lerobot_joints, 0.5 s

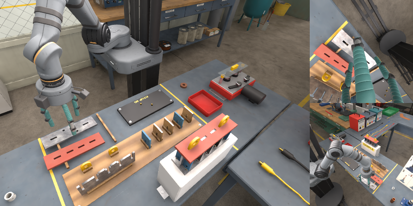R joints -26 -19 28 106 -18 51 32, 470 325 41, 7 0 -100, 6 -100 1, 96. Torso joints 720. Base. Camera 486 847 595, -46 -53 -71, -79 61 6
{"j1.pos": -26.4, "j2.pos": -19.4, "j3.pos": 27.6, "j4.pos": 106.0, "j5.pos": -17.7, "j6.pos": 51.0, "j7.pos": 32.1, "grip.pos": 75, "t1.pos": 719.9, "forward.pos": 0.0, "left.pos": 0.0, "turn_left.pos": 0.0}

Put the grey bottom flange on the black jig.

{"j1.pos": -26.4, "j2.pos": -19.4, "j3.pos": 29.7, "j4.pos": 106.7, "j5.pos": -16.8, "j6.pos": 47.1, "j7.pos": 33.5, "grip.pos": 75, "t1.pos": 719.9, "forward.pos": 0.0, "left.pos": 0.0, "turn_left.pos": 0.0}
